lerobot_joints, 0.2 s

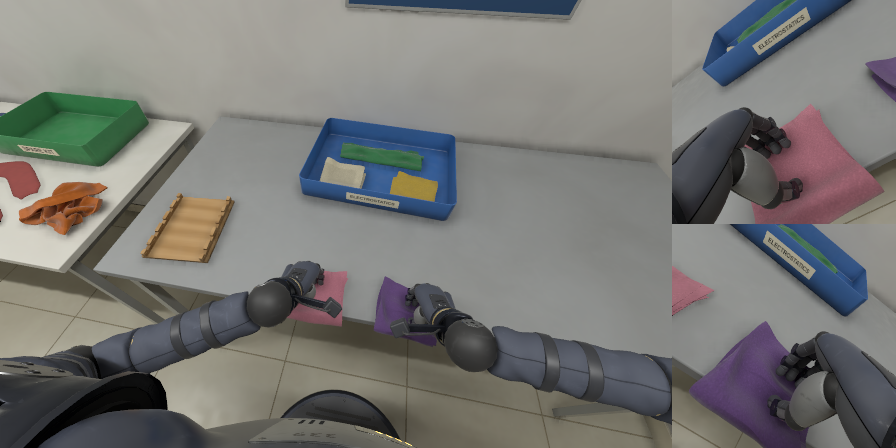R joints 43 51 -93 129 0 -70 93, 378 -121 16, 5 13 -99, 100 8 6, 26, tips 16 27 123, 21 68 126, 4 70 125, -12 64 122, -28 66 109. L joints 8 39 -52 128 -2 -74 64, 387 111 17, 5 -12 -99, -100 3 -5, 40, tips 15 -19 125, 21 -74 126, 4 -74 125, -13 -75 122, -28 -77 109. Torso joints 786. Base. Head 10 52. Camera 123 13 640, 61 11 -79, 17 -98 0
{"right_j1.pos": 42.6, "right_j2.pos": 50.8, "right_j3.pos": -93.0, "right_j4.pos": 129.1, "right_j5.pos": -0.1, "right_j6.pos": -69.6, "right_j7.pos": 92.6, "right_grip.pos": 28, "right_thumb_x.pos": 15.9, "right_thumb_y.pos": 27.5, "right_thumb_z.pos": 123.3, "right_index_x.pos": 21.0, "right_index_y.pos": 68.3, "right_index_z.pos": 125.5, "right_middle_x.pos": 4.3, "right_middle_y.pos": 69.6, "right_middle_z.pos": 124.6, "right_ring_x.pos": -12.2, "right_ring_y.pos": 64.2, "right_ring_z.pos": 122.0, "right_little_x.pos": -27.9, "right_little_y.pos": 66.0, "right_little_z.pos": 109.3, "left_j1.pos": 7.9, "left_j2.pos": 38.7, "left_j3.pos": -52.1, "left_j4.pos": 127.7, "left_j5.pos": -2.3, "left_j6.pos": -73.8, "left_j7.pos": 64.5, "left_grip.pos": 42, "left_thumb_x.pos": 14.8, "left_thumb_y.pos": -19.3, "left_thumb_z.pos": 124.6, "left_index_x.pos": 21.3, "left_index_y.pos": -74.4, "left_index_z.pos": 125.8, "left_middle_x.pos": 4.1, "left_middle_y.pos": -74.4, "left_middle_z.pos": 125.5, "left_ring_x.pos": -12.7, "left_ring_y.pos": -75.4, "left_ring_z.pos": 121.7, "left_little_x.pos": -28.1, "left_little_y.pos": -77.1, "left_little_z.pos": 109.5, "t1.pos": 786.1, "forward.pos": 0.0, "left.pos": 0.0, "turn_left.pos": 0.0, "pan.pos": 10.0, "tilt.pos": 52.1}

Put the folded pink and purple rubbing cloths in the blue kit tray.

{"right_j1.pos": 42.5, "right_j2.pos": 51.1, "right_j3.pos": -93.4, "right_j4.pos": 129.1, "right_j5.pos": 0.1, "right_j6.pos": -68.8, "right_j7.pos": 92.0, "right_grip.pos": 31, "right_thumb_x.pos": 14.9, "right_thumb_y.pos": 24.8, "right_thumb_z.pos": 123.8, "right_index_x.pos": 21.0, "right_index_y.pos": 68.5, "right_index_z.pos": 124.8, "right_middle_x.pos": 4.3, "right_middle_y.pos": 69.4, "right_middle_z.pos": 124.7, "right_ring_x.pos": -12.2, "right_ring_y.pos": 64.6, "right_ring_z.pos": 122.0, "right_little_x.pos": -27.9, "right_little_y.pos": 65.9, "right_little_z.pos": 109.3, "left_j1.pos": 7.5, "left_j2.pos": 38.8, "left_j3.pos": -52.3, "left_j4.pos": 127.2, "left_j5.pos": -2.9, "left_j6.pos": -73.0, "left_j7.pos": 64.7, "left_grip.pos": 47, "left_thumb_x.pos": 13.8, "left_thumb_y.pos": -14.3, "left_thumb_z.pos": 124.8, "left_index_x.pos": 21.3, "left_index_y.pos": -74.2, "left_index_z.pos": 125.8, "left_middle_x.pos": 4.1, "left_middle_y.pos": -74.4, "left_middle_z.pos": 125.5, "left_ring_x.pos": -12.8, "left_ring_y.pos": -75.9, "left_ring_z.pos": 121.7, "left_little_x.pos": -27.9, "left_little_y.pos": -77.7, "left_little_z.pos": 109.5, "t1.pos": 785.6, "forward.pos": 0.2, "left.pos": 0.0, "turn_left.pos": 0.0, "pan.pos": 10.1, "tilt.pos": 52.1}
